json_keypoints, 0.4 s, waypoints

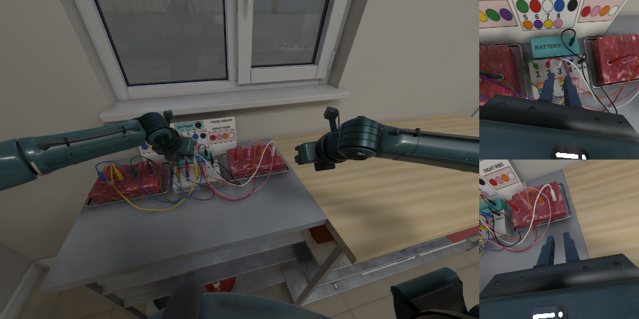R 461 -303 189, 67 -4 -74, -6 -100 0, 19. L 627 40 139, 54 -20 -82, -35 -94 0, 19. Base. Head -14 39. Camera 112 -21 513, 75 -19 -63, -25 -97 0
{"right": {"points": [380.3, -298.2, 277.5, 462.1, -283.4, 188.8, 459.9, -322.1, 188.8]}, "left": {"points": [562.2, 63.7, 237.8, 619.8, 21.5, 139.4, 633.2, 58.0, 139.4]}, "base": [0.0, 0.0, 0.000], "head": [-0.249, 0.679]}

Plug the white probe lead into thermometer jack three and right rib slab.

{"right": {"points": [380.2, -298.0, 277.2, 461.9, -283.3, 188.5, 459.7, -322.0, 188.5]}, "left": {"points": [526.1, 77.8, 304.7, 582.8, 35.8, 205.7, 596.3, 72.3, 205.6]}, "base": [0.0, -0.1, 0.000]}
